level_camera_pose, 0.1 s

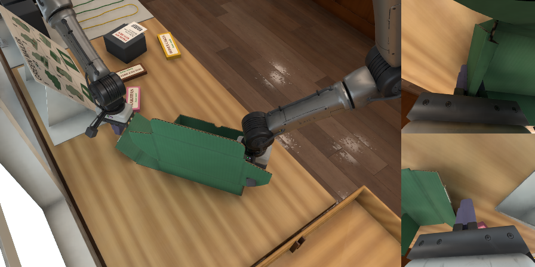R -238 817 625, 0 100 0, -95 0 31, 0. L 156 821 492, 0 100 -1, -95 1 32, 9. Base. Camera 858, 2 80 60, 100 -2 0
R441704406500600500405500531000 L539705373500600499405501532009 B500500500

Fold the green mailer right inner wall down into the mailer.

R440710406500600499405500532000 L539705373500600499405500532005
